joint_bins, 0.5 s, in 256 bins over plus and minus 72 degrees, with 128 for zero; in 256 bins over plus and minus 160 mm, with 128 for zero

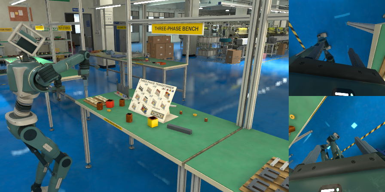R joints 49 115 -26 125 -61 101 -123, 246 -420 1123, 0 1 -100, -57 -82 -1, 110. L joints 101 60 -125 125 -101 65 -53, 347 248 857, 0 0 -100, 87 -49 0, 78. Torso joints 397. Base. Camera -503 -1697 1506, 68 66 -30, 70 -72 0

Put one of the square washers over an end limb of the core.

128 128 128 128 128 128 128 255 128 128 128 128 128 128 128 181 128 137 154 114
